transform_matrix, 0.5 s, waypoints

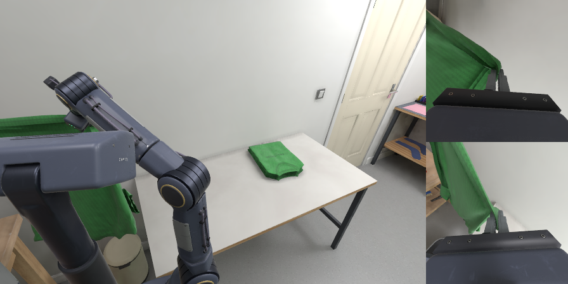R 452 -2 696, 75 10 -65, 53 -69 50, 5. L 597 317 697, 78 0 -62, 58 36 73, 5. Base. Camera -272 -107 1016, 77 -34 -55, -41 -91 -1
right matrix: 0.399 0.528 0.750 0.452 0.719 -0.688 0.102 -0.002 0.569 0.499 -0.653 0.696; gripper: 0.005
left matrix: -0.226 0.578 0.784 0.597 0.932 0.364 0.000 0.317 -0.285 0.730 -0.621 0.697; gripper: 0.005
base: 0.000 0.000 0.000

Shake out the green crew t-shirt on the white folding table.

right matrix: 0.588 0.504 0.633 0.417 0.493 -0.843 0.213 0.050 0.641 0.186 -0.745 0.643; gripper: 0.007
left matrix: -0.192 0.622 0.759 0.641 0.956 0.295 0.000 0.319 -0.224 0.725 -0.651 0.644; gripper: 0.000
